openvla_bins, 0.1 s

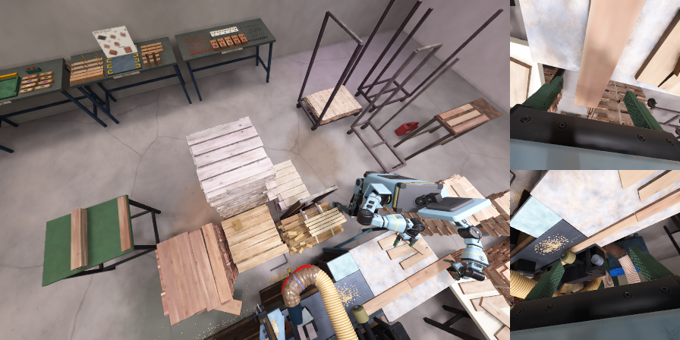R 1108 563 1275, -3 88 48, 100 2 2, 110. L 1671 831 1451, 22 29 93, -40 -84 36, 102. Base. Camera 1716, 2 -40 -92

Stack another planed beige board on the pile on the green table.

128 128 128 128 128 128 254 119 134 132 126 123 131 236 128 128 128
